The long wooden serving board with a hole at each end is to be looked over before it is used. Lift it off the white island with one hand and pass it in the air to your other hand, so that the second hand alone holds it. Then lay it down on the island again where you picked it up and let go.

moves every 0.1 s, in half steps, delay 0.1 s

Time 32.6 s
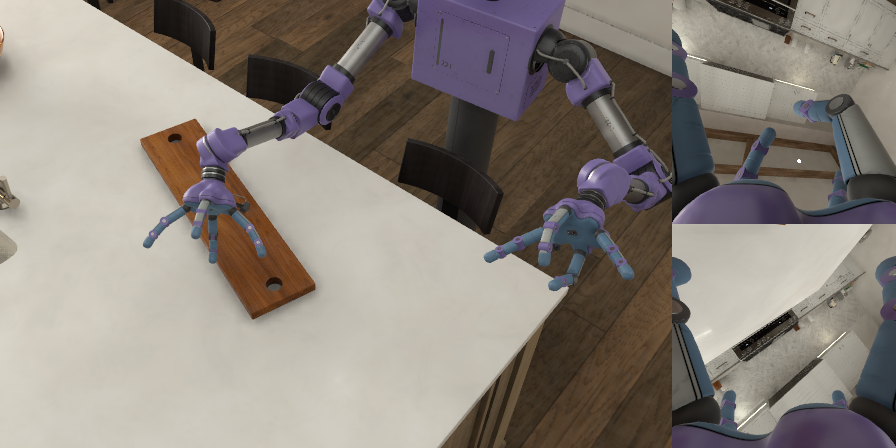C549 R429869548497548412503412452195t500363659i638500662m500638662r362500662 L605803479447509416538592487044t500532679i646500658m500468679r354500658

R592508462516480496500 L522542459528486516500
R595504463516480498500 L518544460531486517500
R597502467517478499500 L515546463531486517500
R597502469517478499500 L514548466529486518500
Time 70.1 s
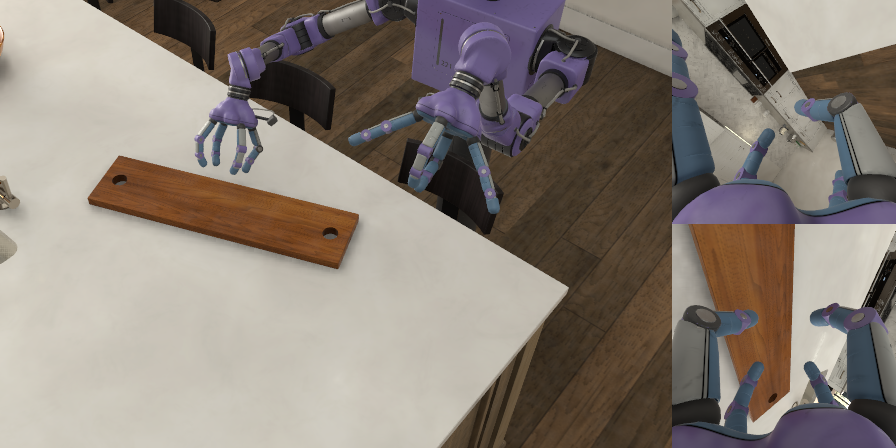C549 R426877637478575437416453474103t500439679i562500679m500562679r438500679 L539762507454562436526578557049t500534679i646500658m500466679r354500658

hold
hold
hold
hold
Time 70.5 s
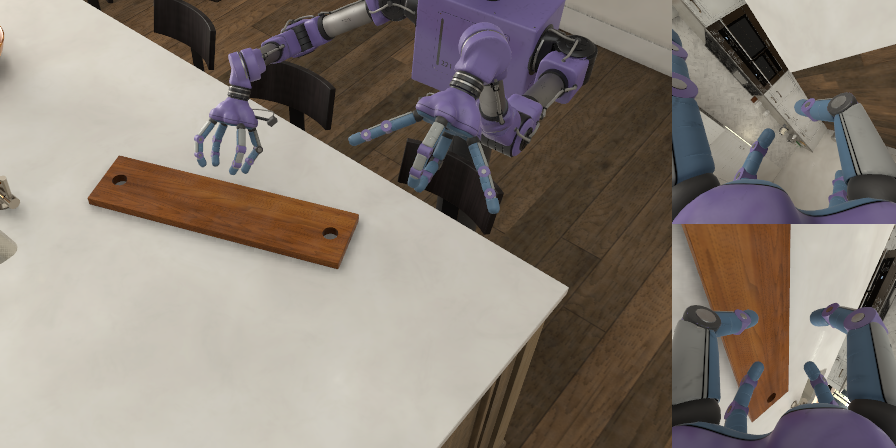C549 R426877637477574437416453475103t500439679i562500679m500562679r438500679 L539762507454562436526578557049t500534679i646500658m500466679r354500658

hold
hold
hold
hold
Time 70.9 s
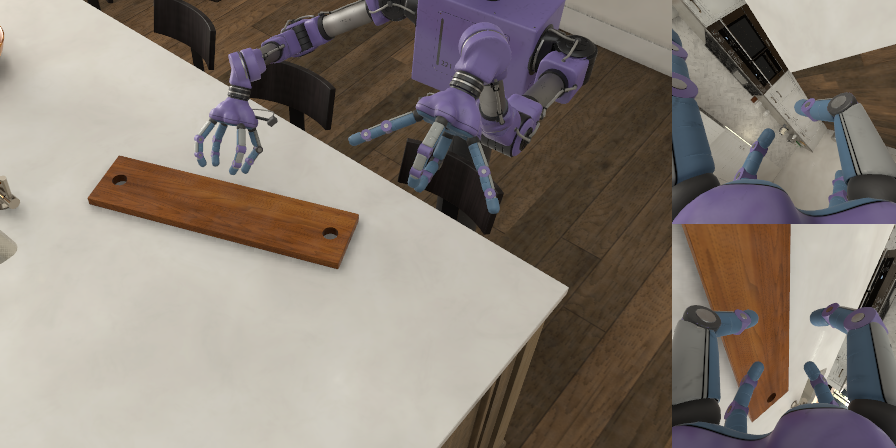C549 R426877637477574437416453475103t500439679i562500679m500562679r438500679 L539762507454562436526578557049t500534679i646500658m500466679r354500658

hold
hold
hold
hold
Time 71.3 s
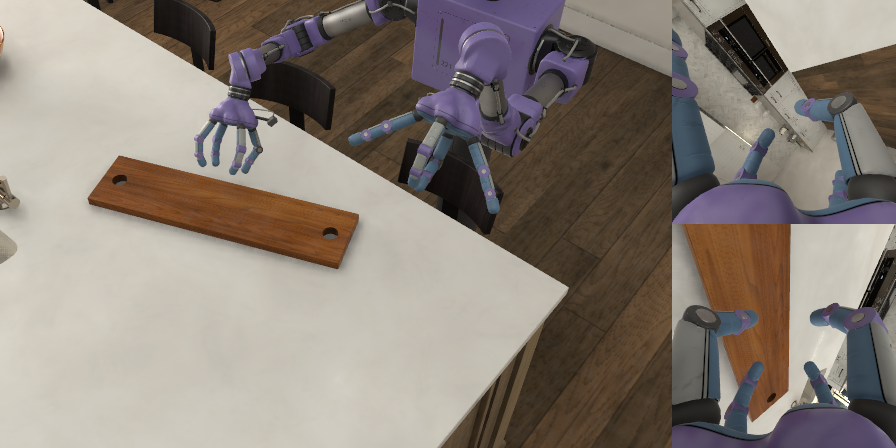C549 R426877637477574437416453475103t500439679i562500679m500562679r438500679 L539762507454562436526578557049t500534679i646500658m500466679r354500658

done
